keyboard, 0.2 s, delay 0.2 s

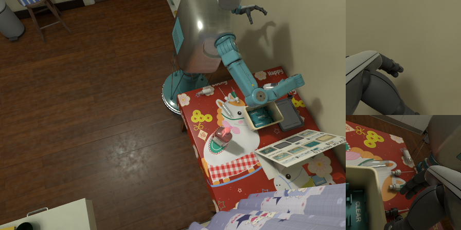R 621 1245 639, -3 99 -17, -91 4 41, 59, tips 15 10 124, 21 84 125, 5 84 125. L 615 1118 1179, 58 14 -80, -81 22 -54, 96, tips 15 12 123, 21 -106 124, 4 -106 125. Base. Camera 2061, 3 93 38, 100 -3 0

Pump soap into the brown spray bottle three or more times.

R> a2 f10 w18 k1 q8 j1 x1
